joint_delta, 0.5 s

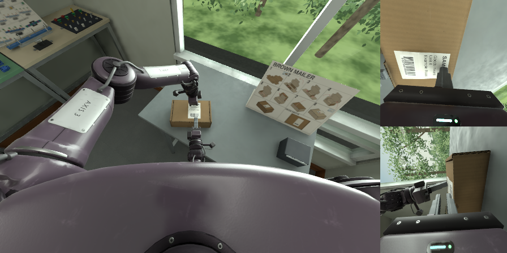R joints -12 3 -48 82 51 13 -80, 472 -32 103, 100 -2 -6, -6 0 -100, 14. L joints 82 -2 -120 50 -48 9 59, 604 -33 92, 17 -18 -97, 98 0 18, 0. Torso joints 821. Base. Head 0 63. Camera 117 1 732, 45 0 -89, 0 -100 0

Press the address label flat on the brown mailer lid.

R449668561664459432548556 L528558511646497439555501 B500500500 E500500
